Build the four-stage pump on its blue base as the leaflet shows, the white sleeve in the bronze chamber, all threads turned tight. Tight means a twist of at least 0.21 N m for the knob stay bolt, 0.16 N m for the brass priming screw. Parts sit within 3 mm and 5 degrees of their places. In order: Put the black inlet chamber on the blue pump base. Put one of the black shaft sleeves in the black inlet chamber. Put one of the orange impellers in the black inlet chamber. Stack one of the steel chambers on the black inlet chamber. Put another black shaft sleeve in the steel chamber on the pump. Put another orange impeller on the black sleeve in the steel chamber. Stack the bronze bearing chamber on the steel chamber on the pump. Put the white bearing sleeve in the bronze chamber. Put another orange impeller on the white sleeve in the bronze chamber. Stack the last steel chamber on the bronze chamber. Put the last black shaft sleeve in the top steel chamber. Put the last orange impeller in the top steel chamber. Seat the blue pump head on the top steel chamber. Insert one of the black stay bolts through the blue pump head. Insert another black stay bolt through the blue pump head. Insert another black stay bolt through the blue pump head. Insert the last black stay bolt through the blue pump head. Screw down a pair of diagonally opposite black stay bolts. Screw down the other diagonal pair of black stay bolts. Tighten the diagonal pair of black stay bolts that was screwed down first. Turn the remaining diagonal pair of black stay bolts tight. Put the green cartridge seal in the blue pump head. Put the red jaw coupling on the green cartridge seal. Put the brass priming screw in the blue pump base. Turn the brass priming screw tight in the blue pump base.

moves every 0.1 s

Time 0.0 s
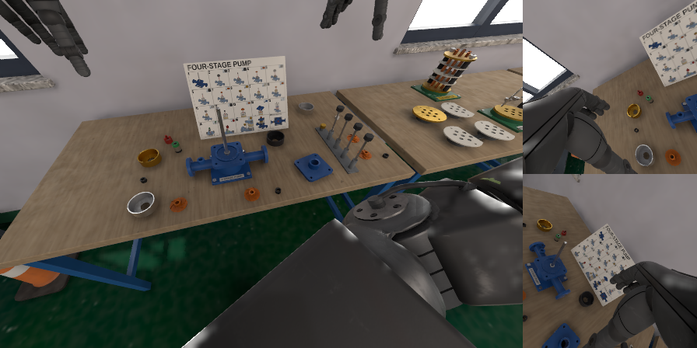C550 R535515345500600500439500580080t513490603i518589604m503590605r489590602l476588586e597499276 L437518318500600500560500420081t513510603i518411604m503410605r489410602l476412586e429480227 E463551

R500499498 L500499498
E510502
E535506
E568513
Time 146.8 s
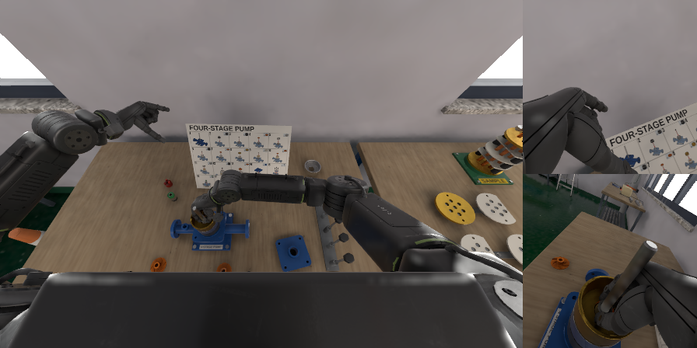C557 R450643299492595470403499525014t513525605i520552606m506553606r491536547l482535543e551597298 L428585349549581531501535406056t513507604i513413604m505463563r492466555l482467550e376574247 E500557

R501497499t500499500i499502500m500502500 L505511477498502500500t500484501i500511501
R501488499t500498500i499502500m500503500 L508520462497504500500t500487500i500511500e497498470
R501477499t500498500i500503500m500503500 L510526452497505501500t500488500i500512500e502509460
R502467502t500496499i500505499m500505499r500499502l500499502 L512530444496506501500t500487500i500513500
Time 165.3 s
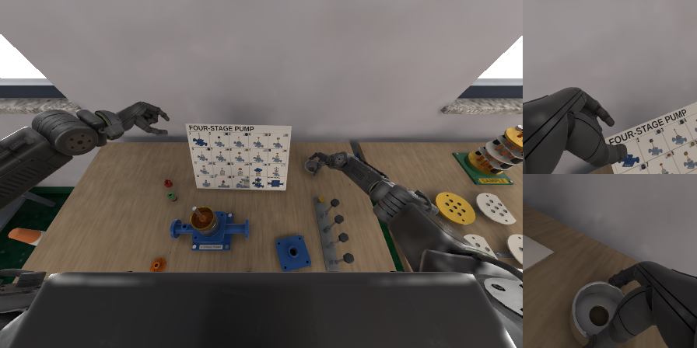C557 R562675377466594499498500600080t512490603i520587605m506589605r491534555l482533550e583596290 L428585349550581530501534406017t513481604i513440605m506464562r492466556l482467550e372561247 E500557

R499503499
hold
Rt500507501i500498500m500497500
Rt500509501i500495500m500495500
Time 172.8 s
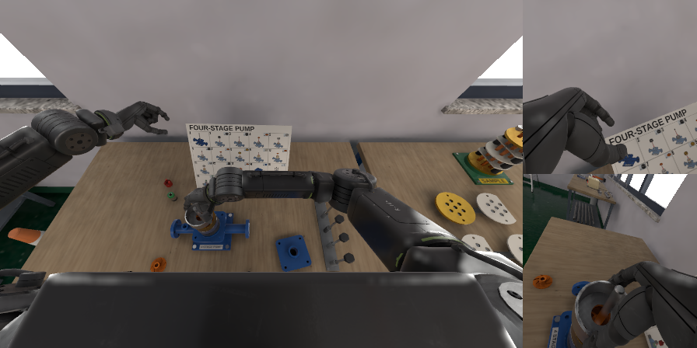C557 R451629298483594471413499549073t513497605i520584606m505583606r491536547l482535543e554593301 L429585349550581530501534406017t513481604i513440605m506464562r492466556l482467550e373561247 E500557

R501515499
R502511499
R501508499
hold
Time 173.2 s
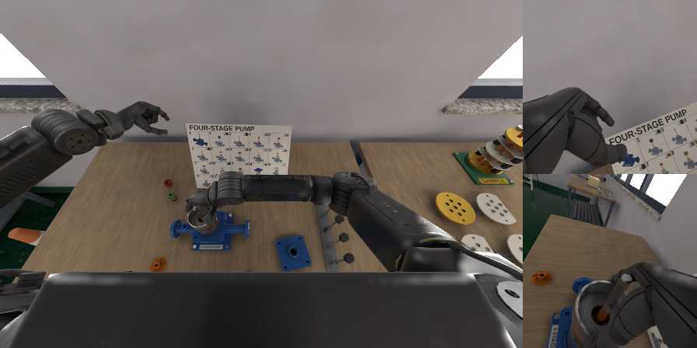C557 R450633298483594471413499549073t512497605i520584606m505583606r491536547l482535543e554595300 L429585349550581530501534406017t513481604i513440605m506464562r492466556l482467550e372561247 E500557

hold
R501502498
hold
hold
R501503498t501521501i499490502m500488500
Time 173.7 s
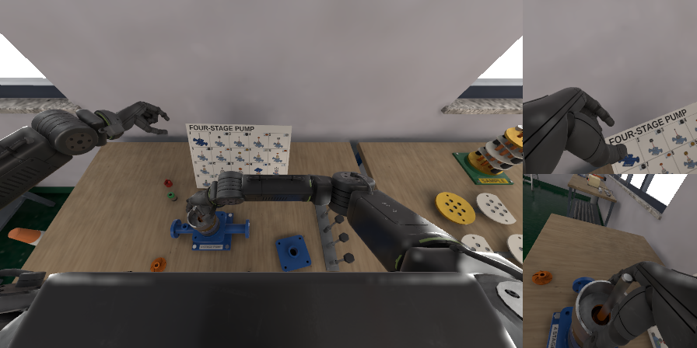C557 R450633298483594470413500549073t512497605i520584606m505583606r491536547l482535543e554595300 L429585349550581530501534406017t513481604i513440605m506464562r492466556l482467550e372561247 E500557

Rt500507501i500497501m500496500
Rt500499500i500501500m500501500
Rm500501500
Rt500498500i500501500m500502500
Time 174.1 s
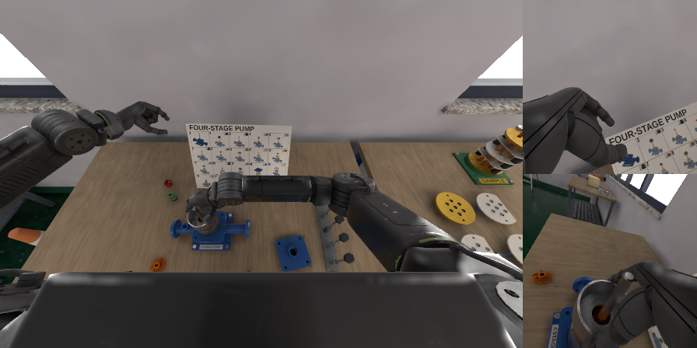C557 R450634298483594471413499549078t512495604i520587605m505585606r491536547l482535543e554595299 L429585349550581530501534406017t513481604i513440605m506464562r492466556l482467550e373561247 E500557

R502500499t500498500m500502500
Rt500497500m500503500
hold
Rt500499499i499500500
hold
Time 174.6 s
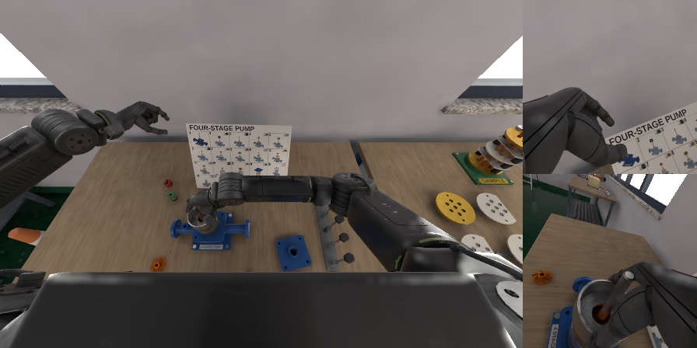C557 R451634298483594471413499549080t512491603i520588605m505588606r491536547l482535543e554595300 L429585349550581530501534406017t513481604i513440605m506464562r492466556l482467550e373561247 E500557

R501498499
R501489499t500502501i499499500
R501477500
R503466502
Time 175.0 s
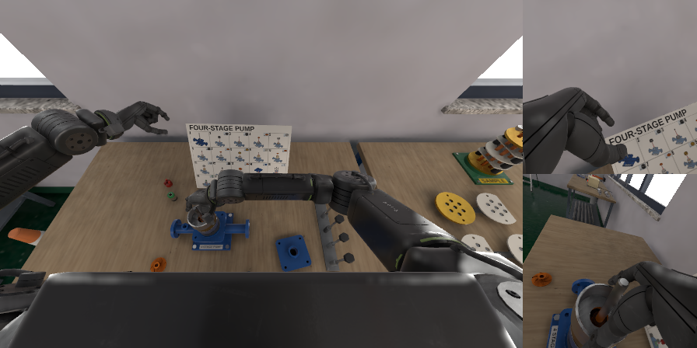C557 R451630298483594471413499549080t512492604i519585606m505588606r491536547l482535543e554594300 L429585349550581530501534406017t513481604i513440605m506464562r492466556l482467550e373561247 E500557

R507461505t500502501i500499500m500499500r501498508l501498507
R521467508501504499500t500507500i501495499m500493499
R536479509502508498500t500510500i501492499m500489499
R551499507503512496500t500511500m500489500r500500503e543498495
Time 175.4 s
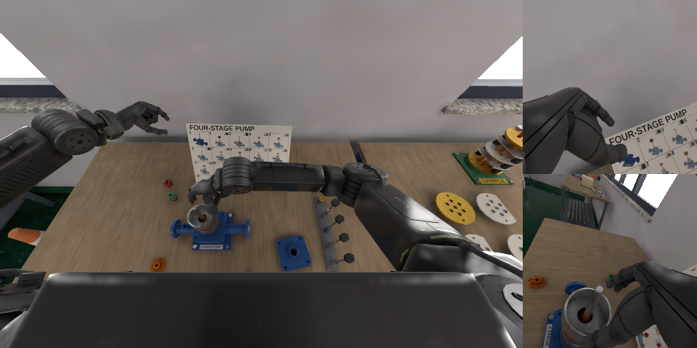C557 R458620301482595473416499553065t512501605i520577606m505580605r492534555l482533549e559590303 L429585349550581530501534406017t513481604i513440605m506464562r492466556l482467550e373561247 E500557

R559518504503514495500t500510499i500492499m500488500l500500501e550505486
R562530501503516495500t500512500i500489500m500488500e553510478
R563535500504516495500t500512500i500487500m500488500
R563537500504517494500t500511500i500488500m500488500
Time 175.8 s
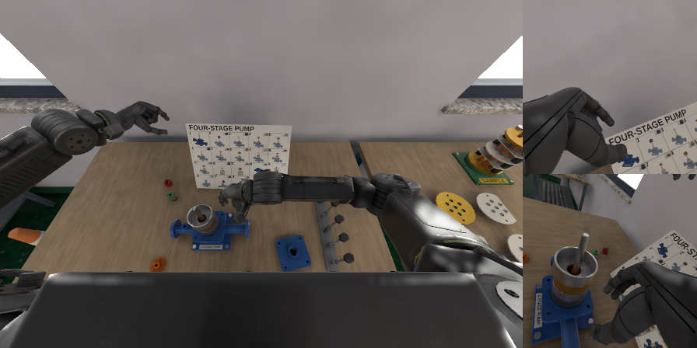C557 R477629303483597480426501568039t512514605i520565605m505566605r492534556l482533550e576593297 L429585349550581530501534406017t513481604i513440605m506464562r492466556l482467550e372561247 E500557

R563537499504516494500t501505500i500498500m500498500
R563537499503517494500t500499500i500499500m500499500
R563537499503516494500t500502500i500498500m500497500
R561536500504516495500t501507499i500494499m500494499r500500499l500500499e541498463
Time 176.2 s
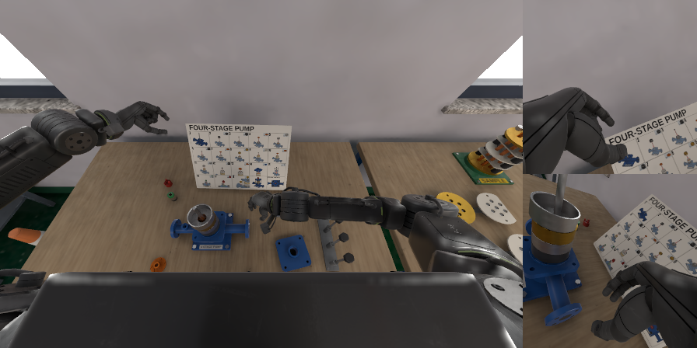C557 R498642304486598487441502581032t512517605i520561605m505562605r492534556l482533550e592595285 L428585349550581530501534406017t513481604i513440605m506464562r492466556l482467550e372561247 E500557

R558533500504515495500t500502500i500498500m500498500r499500500l500501500
R549528500503513495500t500504500i500498500m500498500
R538521499502510496500t500499500i500501500m500500501l500500501
R523513499
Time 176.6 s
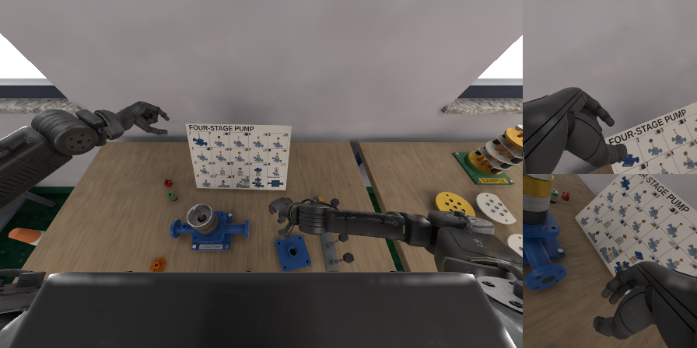C557 R514651305489599492453502588025t513521604i520559605m505559605r491534555l482533550e603594275 L428585349550581530501534406017t513481604i513440605m506464562r492466556l482467550e372561247 E500557

R511506499501503499500t500499500i500501500r501500500
R504502499
hold
hold
hold
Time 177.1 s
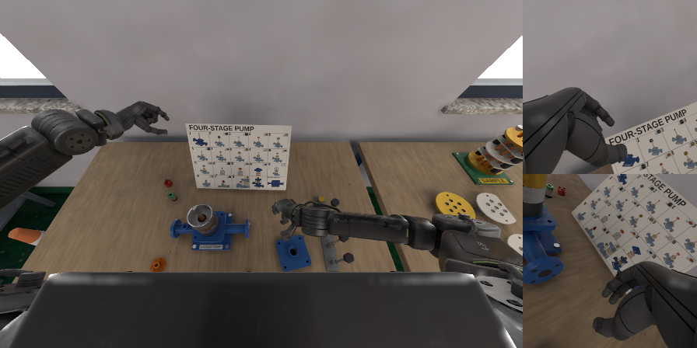C557 R515652305489599493454502589027t513520604i520559605m505559606r492534555l482533551e604594273 L428585349550581530501534406017t513481604i513440605m506464562r492466556l482467550e372561247 E500557

B495505500
B488513500
B479523500
B471531500
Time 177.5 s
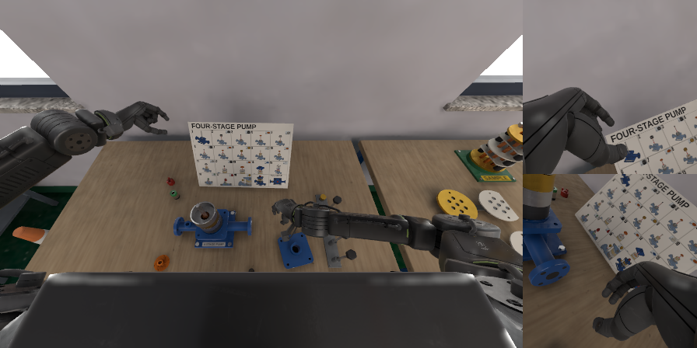C557 R514652304489599493454502589027t513520604i520559605m505559606r492534555l482533551e602594271 L428585348549582530501534406017t513481604i513440605m506464562r492466556l482467550e370560245 E500557

B463539500
B458544500
B456547501
B455548501
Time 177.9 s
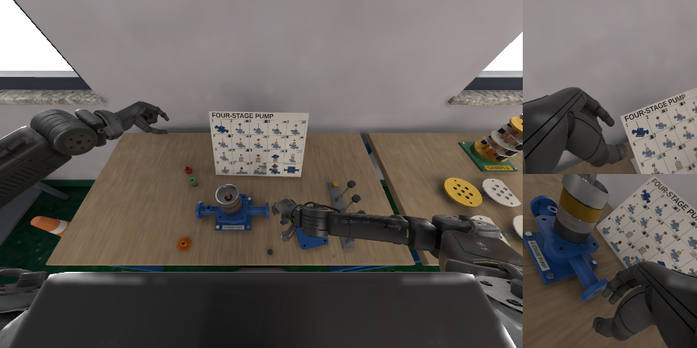C557 R515652304489599493454501589027t513520604i520559605m505559606r492534555l482533551e604594273 L428584349550581530501534406017t513481604i513440605m506464562r492466556l482467550e372561247 E500557

B456548500
B458545500
B463539500
B469533500
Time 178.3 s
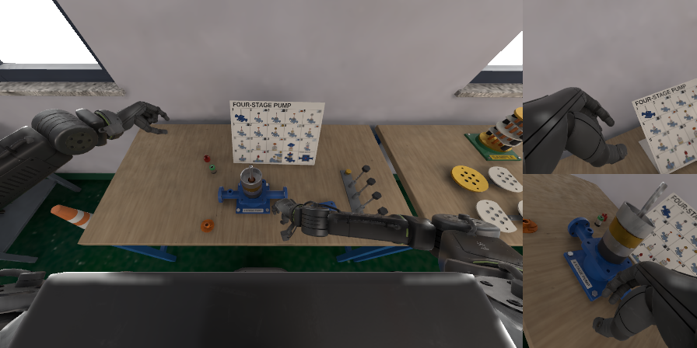C557 R516652305490599493454502589027t513520604i520559605m505559606r492534555l482533551e605594273 L429585349550581530501534406017t513481604i513440605m506464562r492466556l482467550e373561248 E500557

B477525500
B485516500
hold
hold
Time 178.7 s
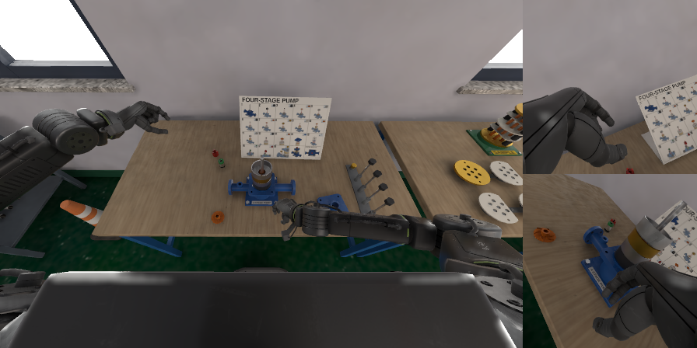C557 R516652305490599493455501589027t513520604i520559605m505559606r492534555l482533551e606594274 L429585350550581530501534406017t513481604i513440605m506464562r492466556l482467550e374562249 E500557

hold
hold
hold
hold
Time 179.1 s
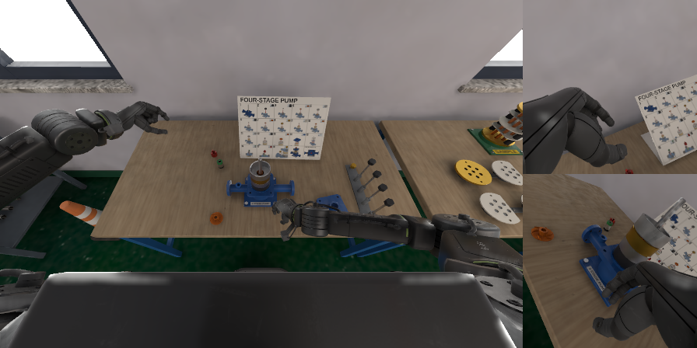C557 R515652304489599493454502589027t513520604i520559605m505559606r492534555l482533551e604594272 L428585349550581530501534406017t513481604i513440605m506464562r492466556l482467550e372561247 E500557

hold
hold
hold
R509504500501502499500
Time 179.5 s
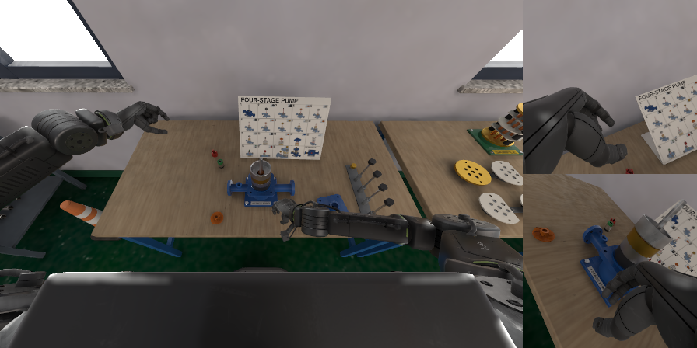C557 R515652305489599493454502589027t513520604i520559605m505559606r492534555l482533551e604594273 L428585349550581530501534406017t513481604i513440605m506464562r492466556l482467550e372561247 E500557

R518509500501505499500
R529516500502508498500
R536520500502509497500
R539522500502510497500
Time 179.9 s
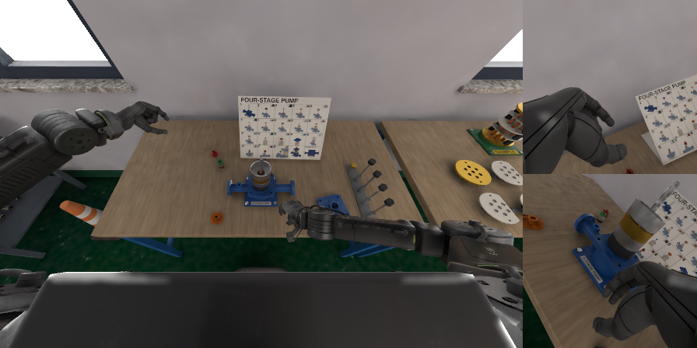C557 R523656305491599495461501592027t513520604i520559605m505559606r492534555l482533551e608593268 L428585349550581530501534406017t513481604i513440605m506464562r492466556l482467550e372561247 E500557

R539522501502510496500
R533519501502509497500
R526515500502507497500
R517509499
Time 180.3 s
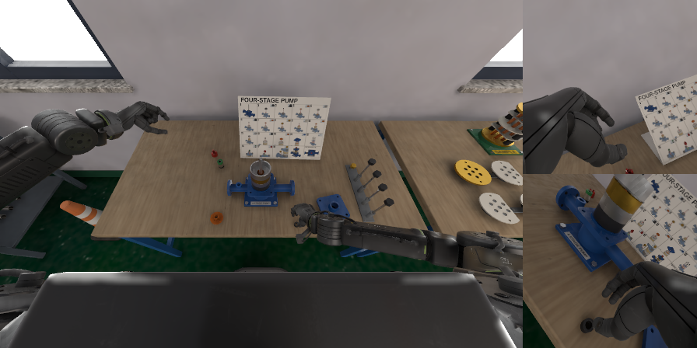C557 R534663306494600498471500596027t513520604i520559605m505559606r492534555l482533551e611591263 L428585349550581530501534406017t513481604i513440605m506464562r492466556l482467550e372561247 E500557

R508504499501502499500
R503501499500501500500
hold
hold
hold
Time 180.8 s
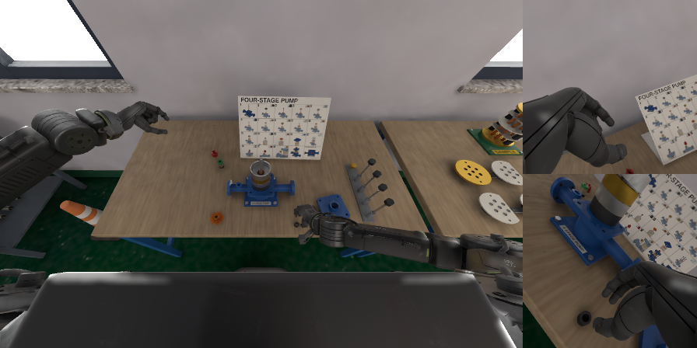C557 R536664306495600498473500596027t513520604i520559605m505559606r492534555l482533551e612591262 L428585349550581530501534406017t513481604i513440605m506464562r492466556l482467550e372561247 E500557

hold
hold
R500500500
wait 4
R500508499
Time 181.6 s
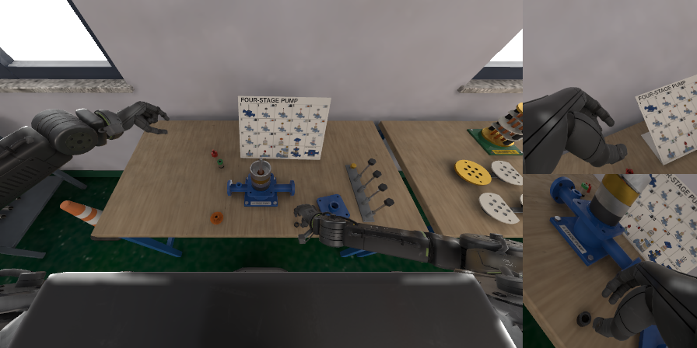C557 R536664306495600498473500596027t513520604i520559605m505559606r492534555l482533551e612591262 L428585349550581530501534406017t513481604i513440605m506464562r492466556l482467550e372561247 E500557

R500517499e494506503
R500525499
R500528500
R500526500
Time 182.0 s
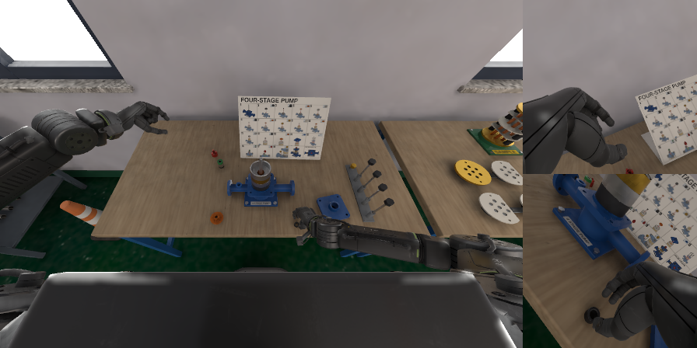C557 R536672306495600498473500596027t513520604i520559605m505559606r492534555l482533551e609594262 L428585349550581530501534406017t513481604i513440605m506464562r492466556l482467550e372561247 E500557

R500523499
R500518499
R500514498
R500508499
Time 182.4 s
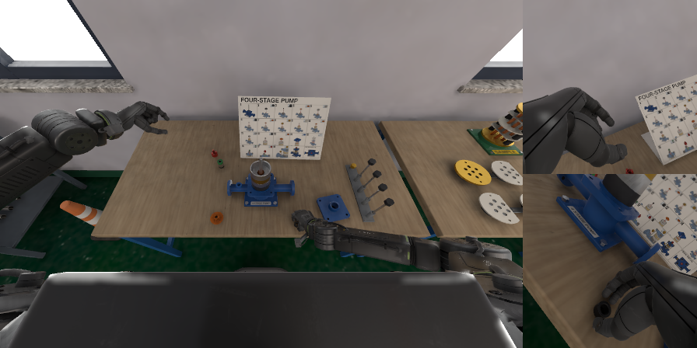C557 R536678306495600498473500596027t513520604i520559605m505559606r492534555l482533551e607597262 L428585349550581530501534406017t513481604i513440605m506464562r492466556l482467550e372561247 E500557

hold
hold
Rt500502500i500498500m500496499
Rt500505500i500496500m500494499
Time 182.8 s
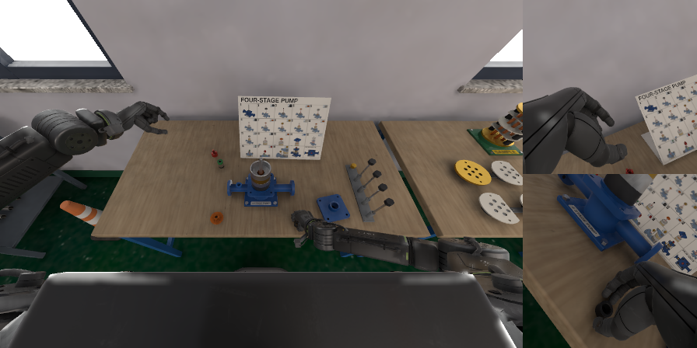C557 R536679306495600498473500596025t513520604i520559605m505557605r492534555l482533551e606598262 L428585349550581530501534406017t513481604i513440605m506464562r492466556l482467550e372561247 E500557

Ri500496500
Rt500504500i500496500m500495500
Rt500504500i500496500m500496500
Rt500499500i500496500m500501500
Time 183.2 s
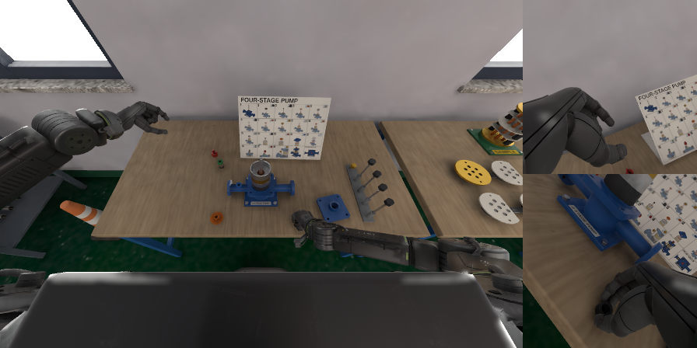C557 R536679306495600498473500596016t513524605i520554605m505553605r492534555l482533551e606598262 L428585349550581530501534406017t513481604i513440605m506464562r492466556l482467550e372561247 E500557

Ri500496500
Ri500496500
Ri500495500
Ri500495500
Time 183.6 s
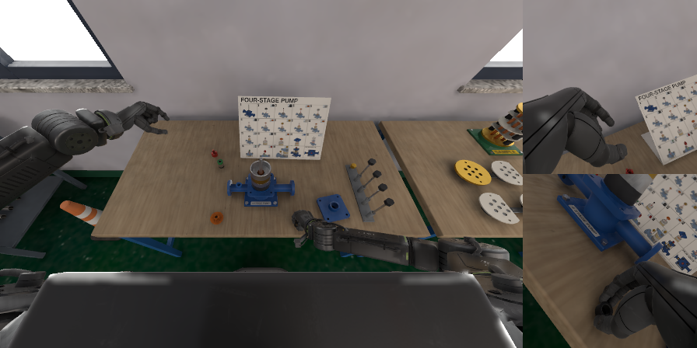C557 R536679306495600498473500596017t513522605i520549605m505554605r492534555l482533551e606598262 L428585349550581530501534406017t513481604i513440605m506464562r492466556l482467550e372561247 E500557

Rt500502500i500499500
Rt500505499m500499499r500500499l500500499
Rt500506499r500500498l500500498
Ri499498499m500498500r500500497
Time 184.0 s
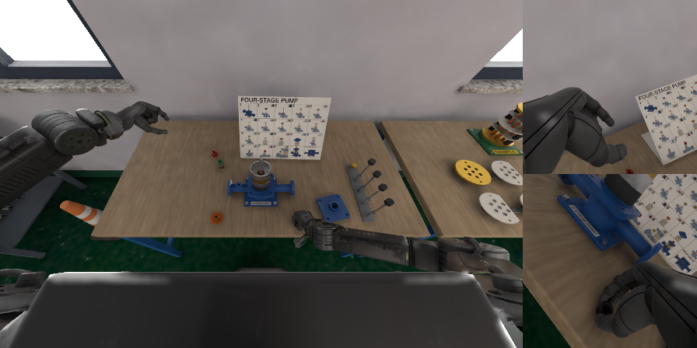C557 R536679306495600498473500596015t512524604i520550606m505554604r492534554l482533549e606598262 L428585349550581530501534406017t513481604i513440605m506464562r492466556l482467550e372561247 E500557

Rl501500498
Rt501503500i499496499
Rl500501498
Rr499500499
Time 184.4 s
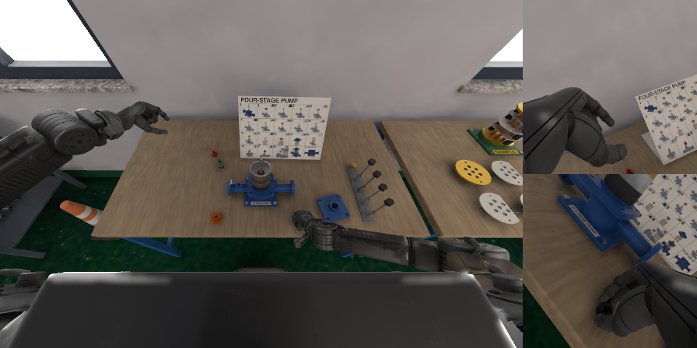C557 R536679306495600498473500596014t512524605i520549606m505553605r492534552l482534547e606598262 L428585349550581530501534406017t513481604i513440605m506464562r492466556l482467550e372561247 E500557

hold
R501494499
R501483499
R499471502
R496461506500498500500
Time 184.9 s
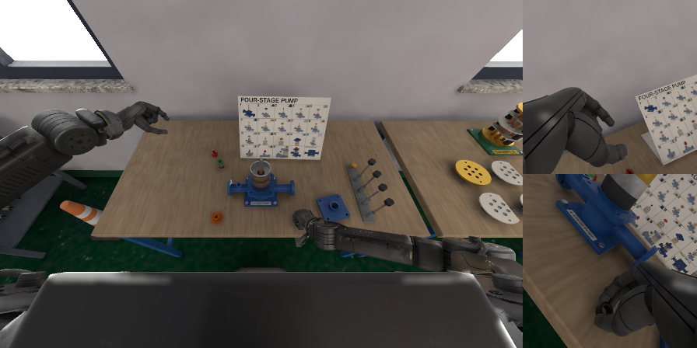C557 R536675306495600499473500596014t513524605i520549606m505553605r491534552l482534547e608596262 L428585349550581530501534406017t513481604i513440605m506464562r492466556l482467550e372561247 E500557

R490454512500496500500e508482516
R485450518500493500500e504482523
R481447524500491500500e501482528
R479446527500490500500e497483530
